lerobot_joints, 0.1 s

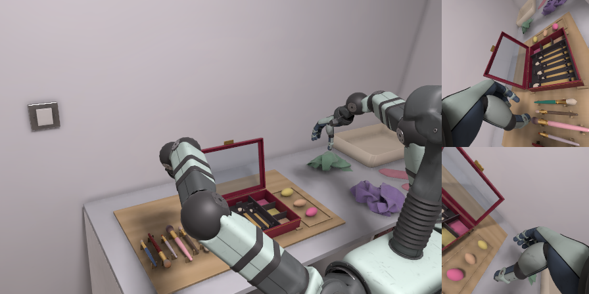R joints 162 -15 -35 93 -40 -33 17, 539 -258 1139, -1 0 -100, 100 -8 0, 67, tips 13 2 105, 18 80 106, 3 82 105, -10 83 102. L joints 141 42 44 81 43 -41 -83, 565 250 1052, 1 1 -100, -67 74 0, 17, tips 13 -18 105, 13 -60 105, 5 -37 63, -8 -34 56. Torso joints 652. Base. Camera -226 695 1670, 74 -51 -45, -53 -84 8
{"right_j1.pos": 161.9, "right_j2.pos": -14.8, "right_j3.pos": -34.6, "right_j4.pos": 92.8, "right_j5.pos": -40.4, "right_j6.pos": -32.6, "right_j7.pos": 17.4, "right_grip.pos": 83, "right_thumb_x.pos": 12.6, "right_thumb_y.pos": 1.5, "right_thumb_z.pos": 105.5, "right_index_x.pos": 17.6, "right_index_y.pos": 80.2, "right_index_z.pos": 105.8, "right_middle_x.pos": 3.4, "right_middle_y.pos": 81.6, "right_middle_z.pos": 105.2, "right_ring_x.pos": -10.4, "right_ring_y.pos": 82.6, "right_ring_z.pos": 102.2, "left_j1.pos": 140.8, "left_j2.pos": 41.8, "left_j3.pos": 44.5, "left_j4.pos": 81.2, "left_j5.pos": 42.6, "left_j6.pos": -40.8, "left_j7.pos": -83.2, "left_grip.pos": 22, "left_thumb_x.pos": 12.9, "left_thumb_y.pos": -18.4, "left_thumb_z.pos": 104.5, "left_index_x.pos": 13.1, "left_index_y.pos": -59.9, "left_index_z.pos": 105.2, "left_middle_x.pos": 5.4, "left_middle_y.pos": -36.8, "left_middle_z.pos": 62.5, "left_ring_x.pos": -8.4, "left_ring_y.pos": -34.0, "left_ring_z.pos": 55.9, "t1.pos": 652.4, "forward.pos": 0.0, "left.pos": 0.0, "turn_left.pos": 0.0}

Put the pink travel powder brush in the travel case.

{"right_j1.pos": 156.6, "right_j2.pos": -18.0, "right_j3.pos": -33.1, "right_j4.pos": 100.0, "right_j5.pos": -36.2, "right_j6.pos": -21.7, "right_j7.pos": 16.5, "right_grip.pos": 79, "right_thumb_x.pos": 12.6, "right_thumb_y.pos": -3.5, "right_thumb_z.pos": 104.5, "right_index_x.pos": 17.6, "right_index_y.pos": 82.2, "right_index_z.pos": 104.8, "right_middle_x.pos": 3.4, "right_middle_y.pos": 82.6, "right_middle_z.pos": 105.2, "right_ring_x.pos": -10.5, "right_ring_y.pos": 82.2, "right_ring_z.pos": 102.3, "left_j1.pos": 131.8, "left_j2.pos": 40.0, "left_j3.pos": 39.4, "left_j4.pos": 73.6, "left_j5.pos": 32.8, "left_j6.pos": -52.3, "left_j7.pos": -99.7, "left_grip.pos": 18, "left_thumb_x.pos": 12.9, "left_thumb_y.pos": -21.4, "left_thumb_z.pos": 104.5, "left_index_x.pos": 13.1, "left_index_y.pos": -56.9, "left_index_z.pos": 105.3, "left_middle_x.pos": 5.6, "left_middle_y.pos": -36.6, "left_middle_z.pos": 62.5, "left_ring_x.pos": -8.4, "left_ring_y.pos": -34.0, "left_ring_z.pos": 55.8, "t1.pos": 652.4, "forward.pos": 0.1, "left.pos": -0.1, "turn_left.pos": 0.0}
